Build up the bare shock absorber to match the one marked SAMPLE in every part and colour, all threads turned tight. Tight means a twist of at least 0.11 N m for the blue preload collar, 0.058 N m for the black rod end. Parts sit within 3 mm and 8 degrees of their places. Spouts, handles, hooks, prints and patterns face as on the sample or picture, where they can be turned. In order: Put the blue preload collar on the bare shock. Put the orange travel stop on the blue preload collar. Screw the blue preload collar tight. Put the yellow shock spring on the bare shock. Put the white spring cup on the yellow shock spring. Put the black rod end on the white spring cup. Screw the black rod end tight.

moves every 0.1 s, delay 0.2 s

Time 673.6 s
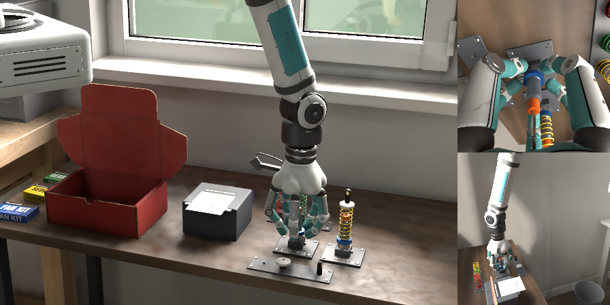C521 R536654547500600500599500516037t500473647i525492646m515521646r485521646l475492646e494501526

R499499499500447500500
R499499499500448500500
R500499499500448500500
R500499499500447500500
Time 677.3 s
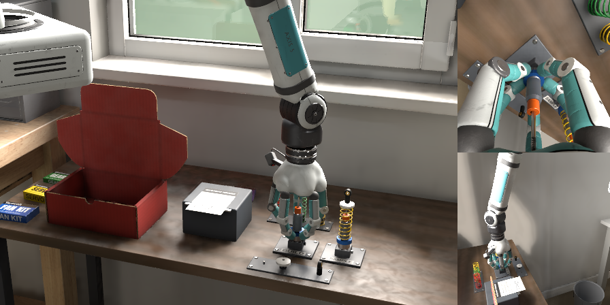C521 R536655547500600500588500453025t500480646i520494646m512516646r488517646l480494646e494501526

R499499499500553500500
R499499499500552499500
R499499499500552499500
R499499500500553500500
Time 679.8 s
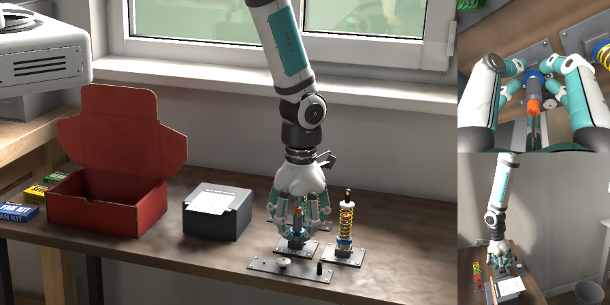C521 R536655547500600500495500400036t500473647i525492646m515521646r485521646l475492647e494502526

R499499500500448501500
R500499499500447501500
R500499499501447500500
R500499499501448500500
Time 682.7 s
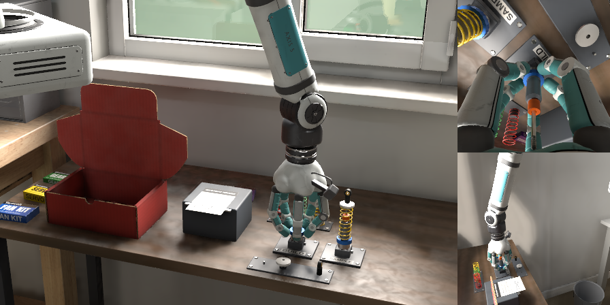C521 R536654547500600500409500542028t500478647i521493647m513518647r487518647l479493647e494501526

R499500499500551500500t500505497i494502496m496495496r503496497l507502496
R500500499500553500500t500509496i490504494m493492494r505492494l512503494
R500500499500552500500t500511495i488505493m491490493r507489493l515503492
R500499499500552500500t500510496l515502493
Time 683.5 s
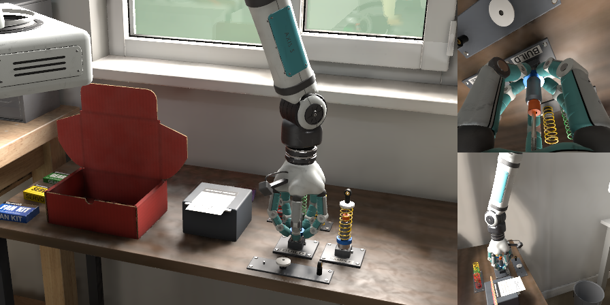C521 R536655547500600500527500596025t500480646i519494646m512516647r488517646l480494647e494501526

R500499499500553500500
R500499499500552500500
R500499499500552500500
R500499499500553499500
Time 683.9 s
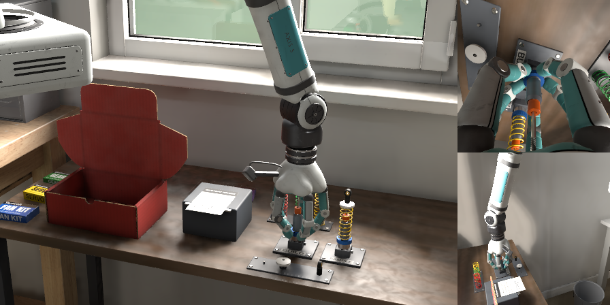C521 R536655547500600500588500548025t500480646i519494646m512516647r488517646l480494647e494502526

R500499499500553499500
R500499499500553500500
R500499499501552500500
R499499499500552500500
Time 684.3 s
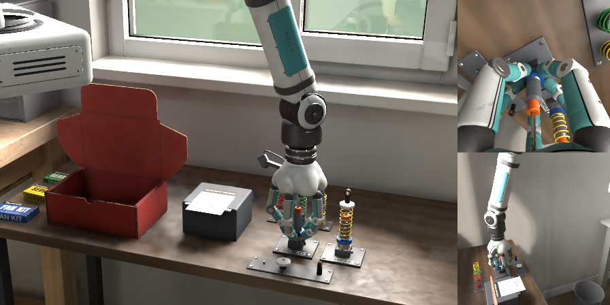C521 R536655547500600500596500471025t500480646i519494646m512516646r488517646l480494647e494502526

R499499499500553500500
R499499499500553499500
R499499498500553499500
R499499499500552500500
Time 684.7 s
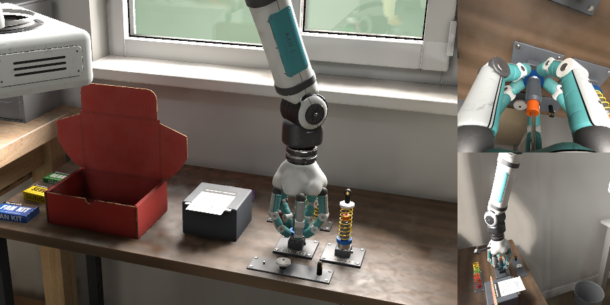C521 R536655547500600500537500407025t500480646i519494646m512516646r488517646l480494647e494502526

R499499499500552500500i489505494r505489494l514501493
R499499499500553500500
R499499499500553500500i490508494m488492493r502487494
R499499499500550500500
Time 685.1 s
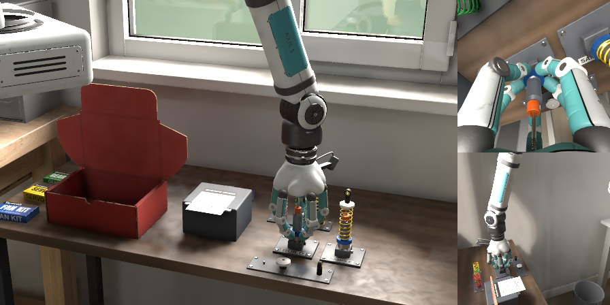C521 R536655547500600500469500405025t500480646i518492646m514515646r490518646l481495646e494502526

R499499498500531500500i492512494m484495493l515498493
R499499499500511500500
Rl515497494
R499500499500501500500i491511495m484495493
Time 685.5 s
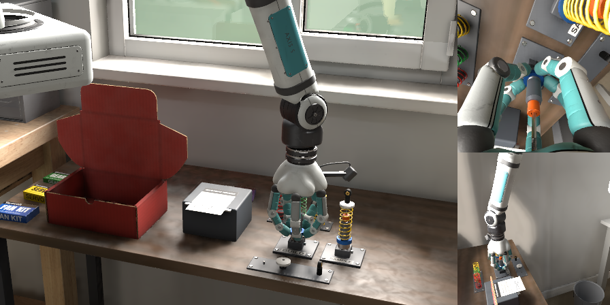C521 R536655547500600500423500436025t500480646i518491646m515514646r488517646l481495646e494502526

hold
Rt500506497i493508496m491494495r503491496l511500495
Rt500502499i498503499m496499499r501497499l504499499
Rt500499500i500500499m500501500r499500500l500499500
Ri501500500m500501500r499500500l499500500
Rt500499500m500501500r499500500l499499500
Ri501501500m500501500r499501500
Rt500497499i503500499m501503499r498503499l497499499
Rt500496499i505500499m502504499l496499499
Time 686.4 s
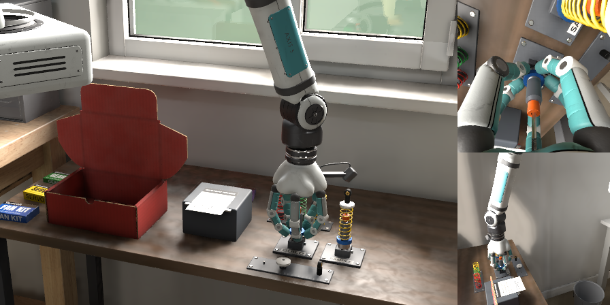C521 R536655547500600500422500437029t500478647i520490647m517515647r487518646l479494647e494502526

R500497499m502503500r499502500l497499500
R500491499m500503501
R500484499t500499501i501501501m498502501r499501501l499499500
R499474499m498502500
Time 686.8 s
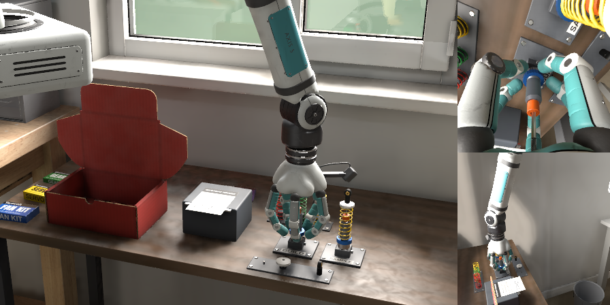C521 R536654547500600500422500437036t500474646i524490646m518518646r485521646l476493647e494502526

R500467499500499500500
R499468499500494500500i500501500m499501500
R499474499500489500500
R500477500500485500500
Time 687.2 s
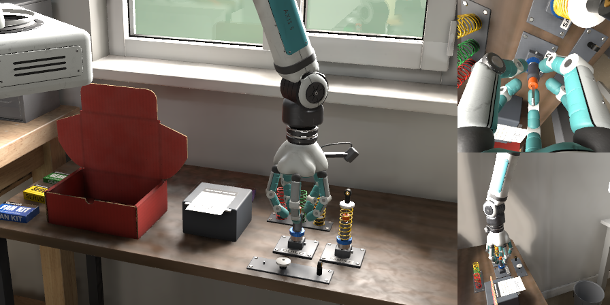C521 R536641547500600500425500434037t500473647i525491647m516521646r485521646l475492646e491490524

R500478500500483500500
R500478500500483500500
R500478501500482501500
R503480505500482501500
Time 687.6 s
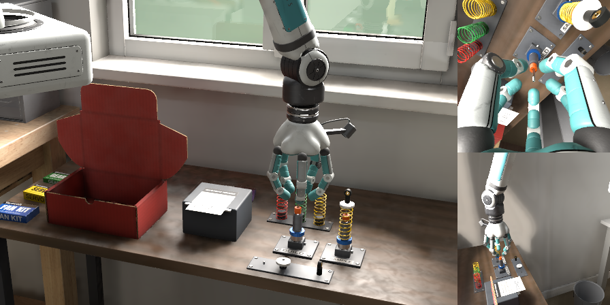C521 R536633547501600500440500420037t500473647i525492646m516521647r485521646l475492646e489484523

R506484509500482500500
R508488513500482500500
R509492516500482500500
R510495517500483500500
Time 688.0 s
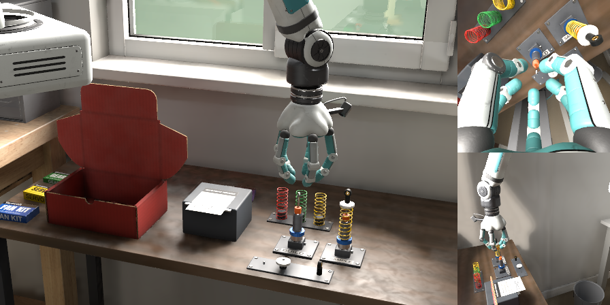C521 R538625550500600500464500407037t500473647i525492646m516521647r485521646l475492646e487479523

R509497517500483500500
R509498517500482500500
R510500517500482500500
R510502517500482500500
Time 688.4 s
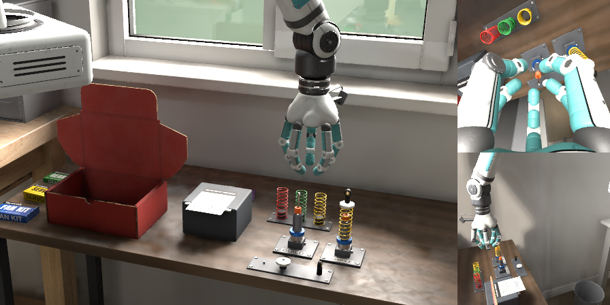C521 R542624558500600500490500400037t500473647i525492646m516521647r485521646l475492646e486481526

R510504517501482500500
R509506516501482500500
R508509514500482500500
R507513512500483500500
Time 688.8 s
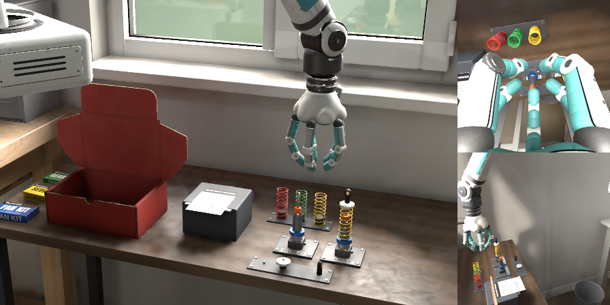C521 R547625566500600500518500402037t500473647i525492646m516521647r485521646l475492646e487487529

R506516509501483499500
R504518506501482499500
R502519504500483500500
R500518501500489500500
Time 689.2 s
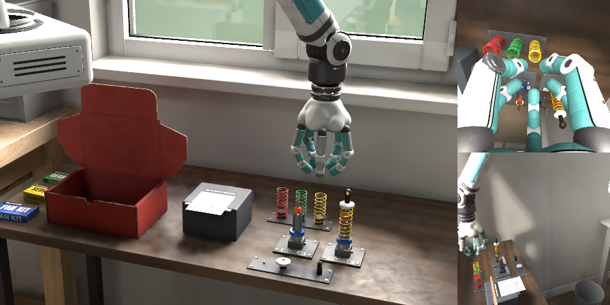C521 R550632571500600500544500410037t500473647i525492646m516521647r485521646l475492646e489496532

R500516500501495500500
R500509499
hold
hold
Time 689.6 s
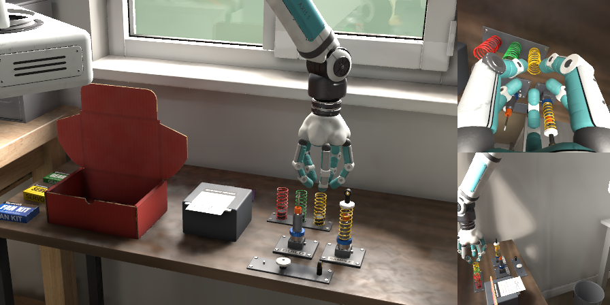C521 R550640572500600500556500417037t500473647i525492646m516521647r485521646l475492646e490504533

hold
R500506499
R500514500499500499500
R500517500
R500515500
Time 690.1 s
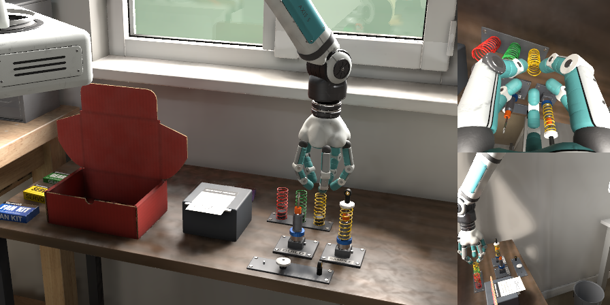C521 R550641572500600500556500417037t500473647i525492646m516521647r485521646l475492646e490505533

R499512498
R499507498
R500503499
R500500499
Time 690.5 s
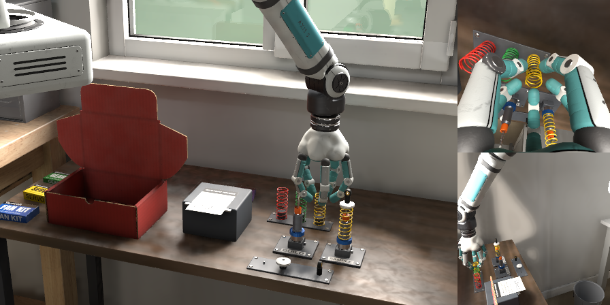C521 R550648573500600499556499417037t500473647i525492646m516521647r485521646l475492646e490512534

hold
hold
Rt500502500i499501500m499499500r501499500l501500500
Rt500506500i495502500m497496500r503496500l504501500
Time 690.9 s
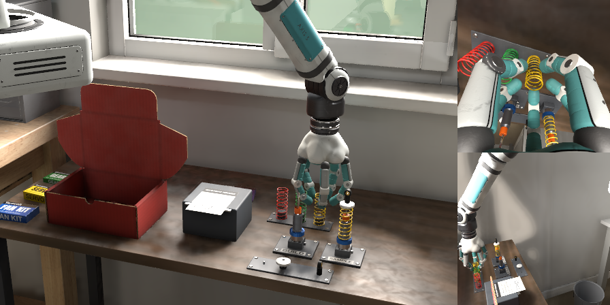C521 R550649573501600499556499417037t500473647i525492646m516521647r485521646l475492646e490513534

Rt500509500i492503500m495493500r505493500l508503500
Rt500506500i490503500m494492500r506492500l510503500
Rt500506500i495501500m497495500r503496500l505502500
Rt500501500i499500500m499499500r500500499
Rt500505498i495502497m496495497r503496497l505502497
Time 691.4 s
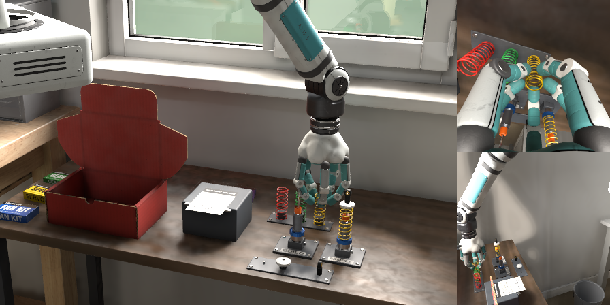C521 R550649573501600499556499417023t500481647i518494647m512516647r489516647l481494647e490513534

Rt500507496i490504494m493491494r506491495l509503495
Rt500507496r507491495l509503495
hold
hold
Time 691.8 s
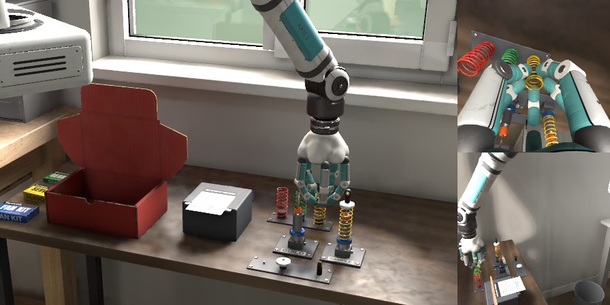C521 R550649573501600499556499417021t500482647i517495647m511515647r489515647l483494647e490513534

R500491499
R500483499
R499474499
R499467499
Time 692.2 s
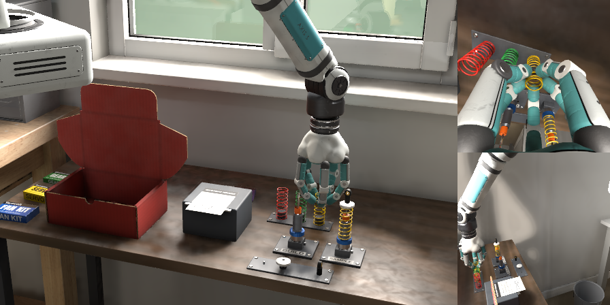C521 R551648573501600499556499417020t500482647i517495646m511515647r489515647l483494647e490511534

R498457497
R496452494
R493452487
R488458479
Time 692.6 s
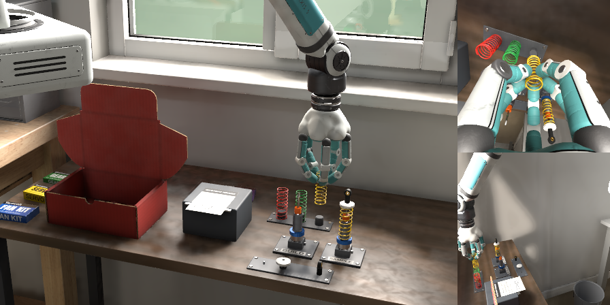C521 R550631572501600500556499417020t500482647i517495646m511515647r489515647l483494647e488493532

R483469470
R479480464
R478490461
R479498463
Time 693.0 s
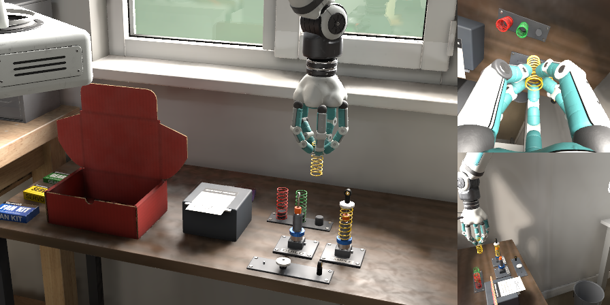C521 R545616564501600500556499417020t500482647i517495646m511515647r489515647l483494647e484479528

R484504471
R490505482
R495503492
hold
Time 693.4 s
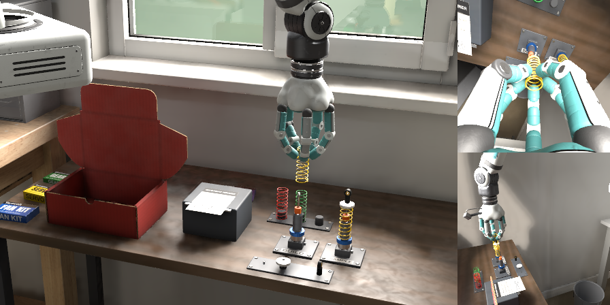C521 R537614549501600500556499417020t500482647i517495646m511515647r489515647l483494647e482470521

R499500499
hold
R500499499
Rm493491494r507493495
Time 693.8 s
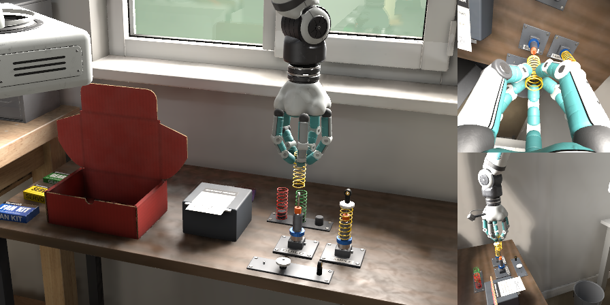C521 R536616547501600499556499417020t500482647i517495646m511515647r489515647l483494647e482470520

R500503499
R499510499
R499519500
R500525500501500500500
R499526499
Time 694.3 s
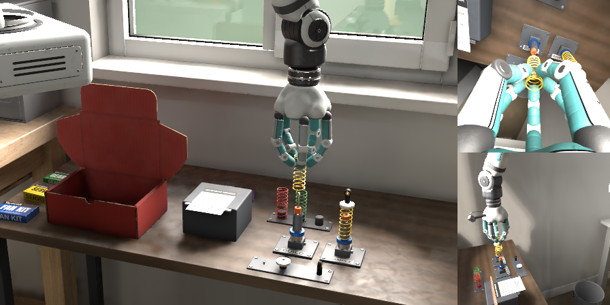C521 R536618547500600499556499417020t500482647i517495646m511515647r489515646l483494647e483471521

R499521499
R499517499
R499515499
R500515499
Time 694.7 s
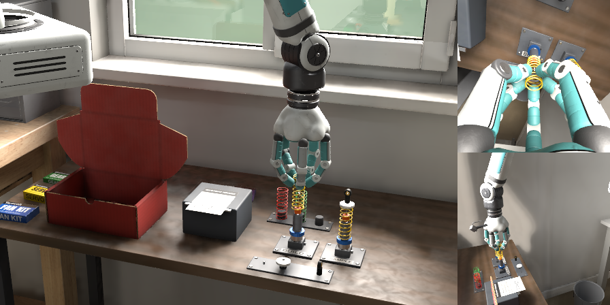C521 R536628547500600500556500417020t500482647i517495646m511515647r489515646l483494647e487479523

R500516499
R499515499
R499511499
R500506499
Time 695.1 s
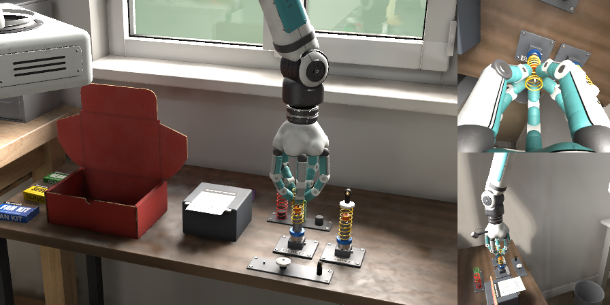C521 R536637547500600500556500417020t500482647i517495646m511515647r489515646l483494647e490486524

hold
hold
hold
Rt500505498i494503497m495493496r505495497l507502497
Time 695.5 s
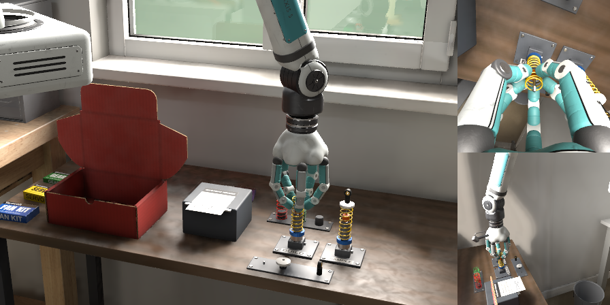C521 R536639547500600500556500417020t500482647i517495646m511515647r489515646l483494646e490488524

Rt500502499i498501499m498498499r502498499l502501499
Rt500499500i501500500m500501500r500501500l499500500
hold
Rt500499500m500500499r500501500l499500500
Ri501500500m501500500r499501500
Rt500497500i503499500m502502500r498502500l497499500
R499498499t500494500i506498500m504506500r496505500l494498500
R499492499t500494500i506498500
R499485499500499500500m502503500
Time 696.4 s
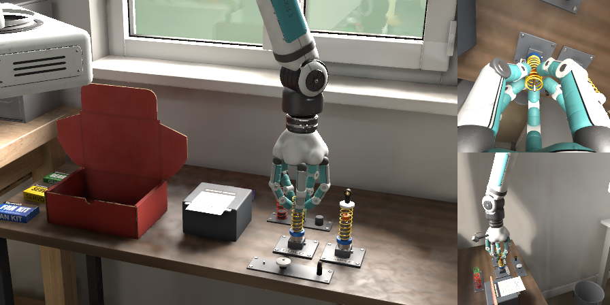C521 R536639547500600500556500417025t500480647i519494647m512517647r488517647l481494647e490488524

R499477498500494500500
R498471495500489500500
R494476485500485501500
R491484476500483501500
